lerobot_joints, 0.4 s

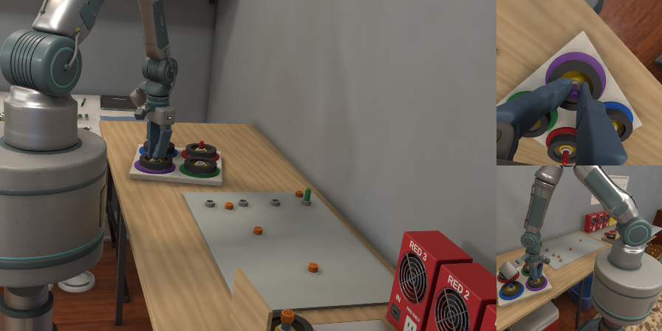R joints -48 42 120 3 18 22, 339 367 58, 0 0 -100, -40 92 0, 14. Torso joints 269. Base. Camera 40 -1373 676, 30 89 -33, 95 -28 11
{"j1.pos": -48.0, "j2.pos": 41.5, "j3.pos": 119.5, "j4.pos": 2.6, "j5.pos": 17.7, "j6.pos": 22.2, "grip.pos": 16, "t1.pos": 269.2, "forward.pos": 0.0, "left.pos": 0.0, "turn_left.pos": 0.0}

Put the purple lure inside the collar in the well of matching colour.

{"j1.pos": -48.4, "j2.pos": 41.6, "j3.pos": 119.2, "j4.pos": 2.0, "j5.pos": 17.9, "j6.pos": 23.2, "grip.pos": 27, "t1.pos": 269.2, "forward.pos": 0.0, "left.pos": 0.0, "turn_left.pos": 0.0}
